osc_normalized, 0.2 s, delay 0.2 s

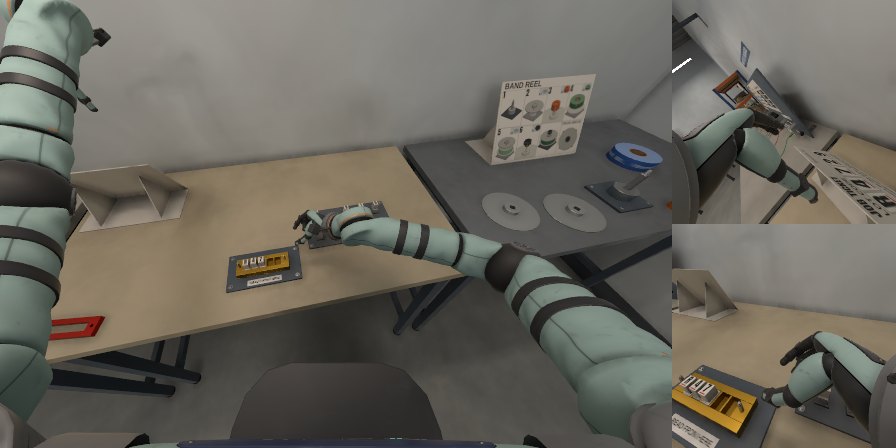R 471 107 947, -14 68 -72, 98 21 1, 25, tips 13 13 104, 13 66 105, 5 37 62. L 615 580 1231, 19 29 -94, -6 -95 -31, 81, tips 13 10 103, 18 -89 104, 3 -89 105. Base. Head 0 47. Camera 108 2 1429, 64 0 -77, 0 -100 0

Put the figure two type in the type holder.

[0.124, -0.166, -0.036, 0.000, 0.007, 0.000, 0.37, 0.000, 0.000, 0.000, 0.000, 0.000, 0.000, 0.000, 0.000, 0.000, 0.000, 0.000, 0.000, 0.000, 0.000, 0.000, -1.00, 0.000, 0.000, 0.000, 0.000, 0.000, 0.000, 0.000, 0.000, 0.000, 0.000, 0.000, 0.000, 0.000, 0.000]
